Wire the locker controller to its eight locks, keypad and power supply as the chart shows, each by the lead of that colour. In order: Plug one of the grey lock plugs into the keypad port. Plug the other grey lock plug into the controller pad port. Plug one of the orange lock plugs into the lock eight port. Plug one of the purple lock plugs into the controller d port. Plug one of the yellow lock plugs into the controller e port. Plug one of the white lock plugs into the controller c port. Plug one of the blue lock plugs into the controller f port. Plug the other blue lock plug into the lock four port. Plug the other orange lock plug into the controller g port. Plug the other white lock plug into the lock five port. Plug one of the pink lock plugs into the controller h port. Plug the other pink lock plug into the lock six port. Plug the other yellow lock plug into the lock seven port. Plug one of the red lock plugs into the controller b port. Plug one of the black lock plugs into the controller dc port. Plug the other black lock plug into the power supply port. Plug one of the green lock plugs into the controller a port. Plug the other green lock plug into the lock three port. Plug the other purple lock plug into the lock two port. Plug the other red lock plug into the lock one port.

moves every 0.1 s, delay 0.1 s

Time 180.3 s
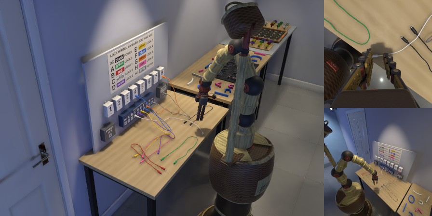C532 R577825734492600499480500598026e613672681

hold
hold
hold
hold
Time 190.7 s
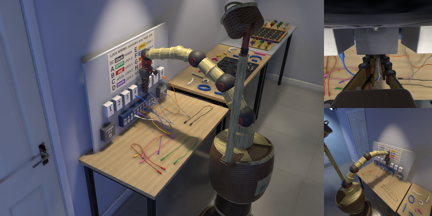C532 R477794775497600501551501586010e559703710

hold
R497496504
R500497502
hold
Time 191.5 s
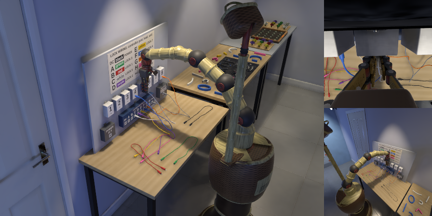C532 R477794775496600502551500586010e560702710

hold
hold
R500496502501500501515
hold
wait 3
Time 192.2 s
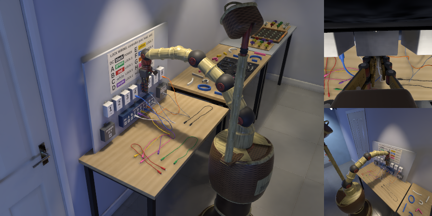C532 R477794775497600502551500586010e560702710

R501497501
hold
hold
R508490495
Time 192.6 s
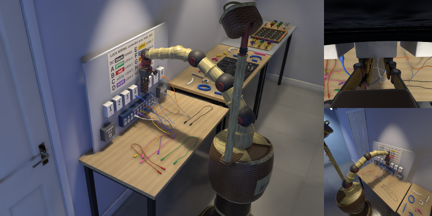C532 R476794776496600502551500586025e560701709

R518478489
R527472478500498501500
R534477464500494501500
R528489451500488500500
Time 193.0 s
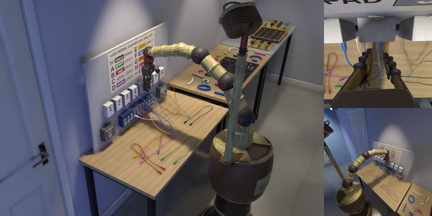C532 R486786767494600503548500588025e570688701

R513498443500481500500
R501504439500477499500
R496507437500475499500
R496506437499475500500
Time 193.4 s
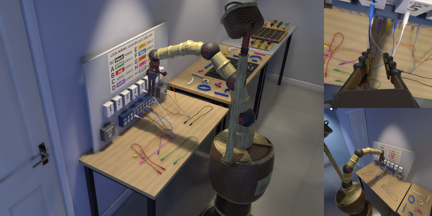C532 R488786745494600502524499597025e576680688

R498505437499475501500
R503505438499474501500
R509504439499473501500
R510510442498473501500
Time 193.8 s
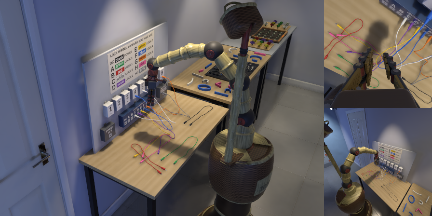C532 R488789719492600500486499599025e581675677

R505520446498475501500
R497530448499477500500
R490534450499479500500
R486535450499480501500
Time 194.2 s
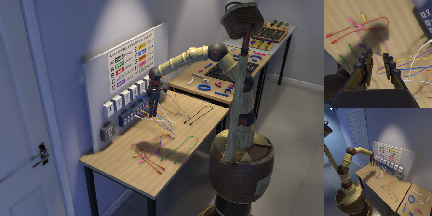C532 R488801693493600496449500586025e579677670

R485535450498481501500
R486534450498481501500
R486534450499481501500
R487531454499483501500
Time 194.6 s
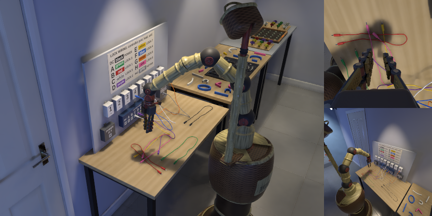C532 R482814675494600493430500571025e568683664

R489527461499485501500
R492518474499489501500
R497507488
hold
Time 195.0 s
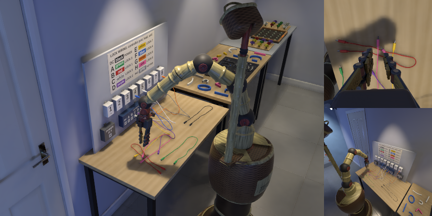C532 R477825660495600492417501556025e562688660

hold
hold
hold
hold
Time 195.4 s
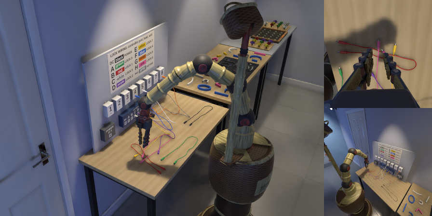C532 R477825661495599491418500557025e562688660

R501498499
R501497499
hold
hold
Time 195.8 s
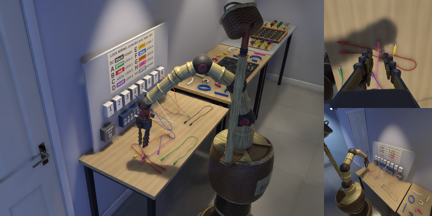C532 R477824660495599491418500557025e562688660

hold
R499514498500502501494
R496531495500503501500
R495544492500504500500
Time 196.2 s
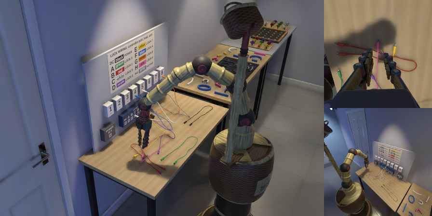C532 R476831659494599492419500559025e559691660

R494546491500505500500
R497546493500504501500
R499542496
R501533498499501502500
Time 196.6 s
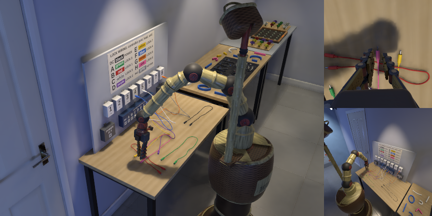C532 R474852656494599492422500563019e549703659

R501522499
R501510500
hold
hold
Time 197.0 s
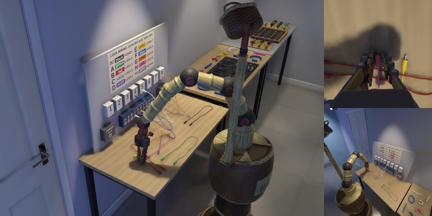C532 R474857656493599491422500563019e546707659

R502498500500500500495
hold
R501498500
hold
hold
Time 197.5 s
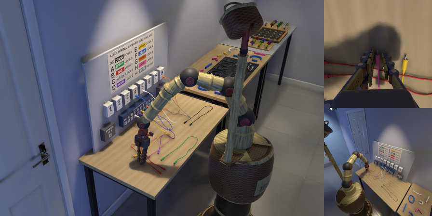C532 R474857656493599491422500563018e546707659

hold
R502498500
R505498504
R509498509
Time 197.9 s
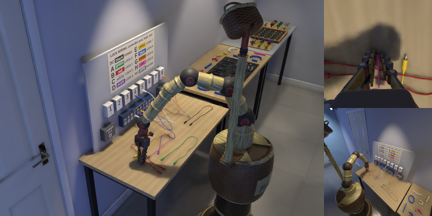C532 R474857657493599491422500563014e546706659

R511498511
R510499511
R506500507
R503501502
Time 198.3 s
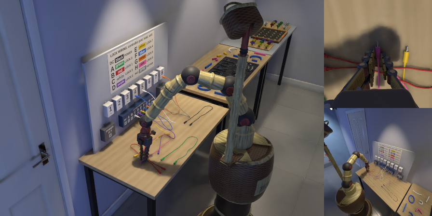C532 R477857661493599491422500563014e548705662

R501502500
hold
hold
R502500500
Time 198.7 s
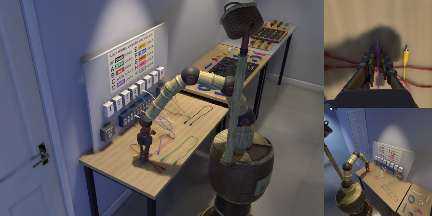C532 R477857661493599491422500563014e547706662

R502500500501500500486
hold
hold
hold
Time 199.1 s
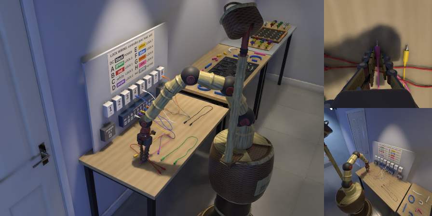C532 R477857661493599492423500563014e547706662

hold
hold
hold
hold
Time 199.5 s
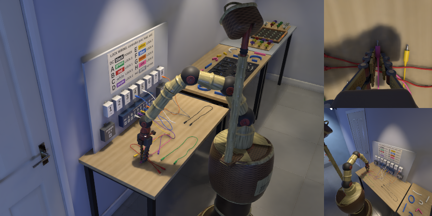C532 R477857661493599492423500563011e547706662

hold
hold
R503482503
R506462507500501501500
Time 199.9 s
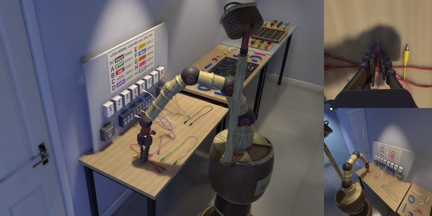C532 R478856661493599492423500563010e549704662

R508443512499505501500
R512437516499508500500
R511435519499510500500
R511436520500511500500
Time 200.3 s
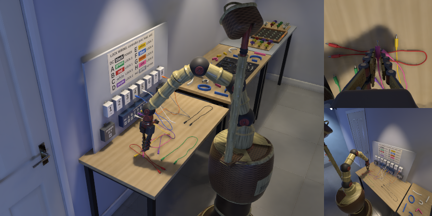C532 R482831668490599491429499571010e563689664

R510436521500511499500
R511435521500511499500
R511434521499512500500
R511434520499512500500
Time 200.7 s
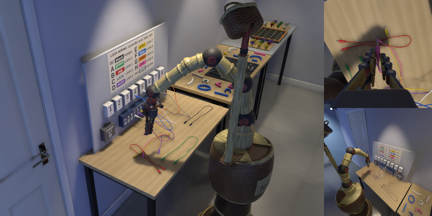C532 R485805676488599492442499581010e579676665

R510434519499511500500
R508433517499510501500
R506432514499509502500
R504431511499508503500
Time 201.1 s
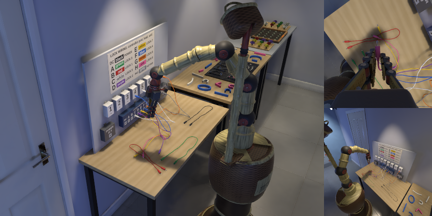C532 R489778683485599493454500589010e593668664

R503431509498506503500
R501431507498505504500
R499430505498505505500
R498430503497505505500
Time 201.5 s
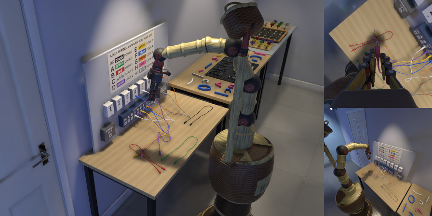C532 R488746687477597491463499593010e604664663

R498431502497504506500
R498431502498504506500
R498431501498504506500
R498431501498504506500
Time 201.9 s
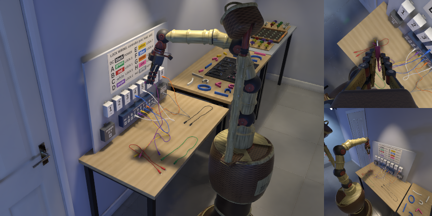C532 R487721687469595490468500595011e609661662

R498432502498504506500
R498432503498504506500
R498431502498504506500
R498431502498503507500
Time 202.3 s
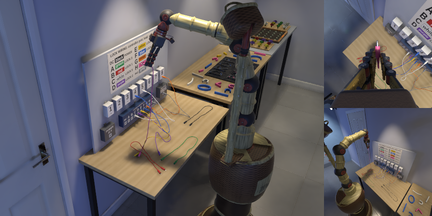C532 R486693688461591489473500596010e608660663

R499432502498503507500
R499435502498504506500
R499444502499504505500
R499456502499503504500
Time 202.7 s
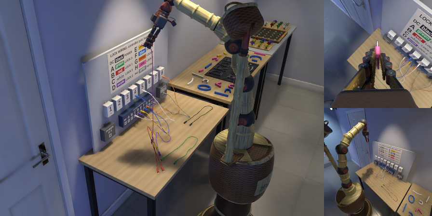C532 R485666689453588490479500598010e601661666

R500475501499501503500
R501490500
hold
hold
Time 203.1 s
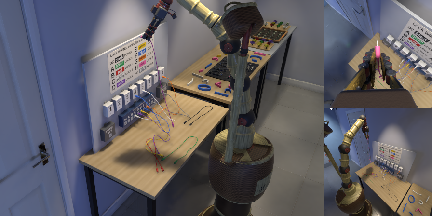C532 R484660689451586489480500598011e598662667

hold
R502499500
hold
R503498500
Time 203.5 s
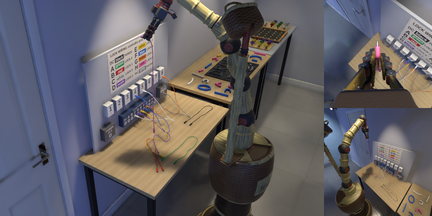C532 R484660689451586490479500598011e598662667

hold
hold
hold
R502499500
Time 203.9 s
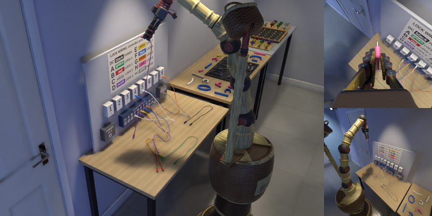C532 R484660689451586490479500598011e598662667

hold
R504500502
R517505514500501499500
R532512529501503499500
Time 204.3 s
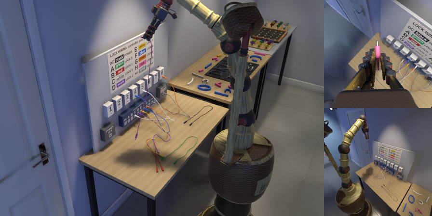C532 R487662693451587490480500598011e600661667

R542515538501504499500
R544516540501504498500
R541517539501504497500
R537518538501505496500
